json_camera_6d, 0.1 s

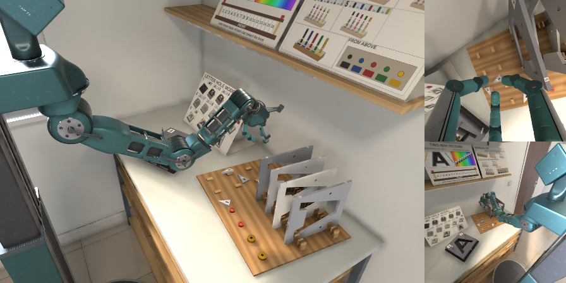R 183 -16 1169, 24 70 67, -46 69 -55, 29, tips 0 -23 152, 20 11 152, -19 11 152. Base. Camera 1713, 1 -83 -55
{"arm": {"position": [0.183, -0.016, 1.169], "rotation": [0.852, 0.175, -0.493, -0.462, 0.692, -0.554], "gripper": 0.029, "thumb": [0.000, -0.023, 0.152], "index": [0.020, 0.011, 0.152], "middle": [-0.019, 0.011, 0.152]}, "base": [0.000, 0.000, 0.000]}

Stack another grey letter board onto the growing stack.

{"arm": {"position": [0.217, -0.006, 1.128], "rotation": [0.800, 0.175, -0.574, -0.507, 0.709, -0.490], "gripper": 0.029, "thumb": [0.000, -0.022, 0.152], "index": [0.019, 0.012, 0.152], "middle": [-0.019, 0.012, 0.152]}, "base": [0.000, 0.000, 0.000]}
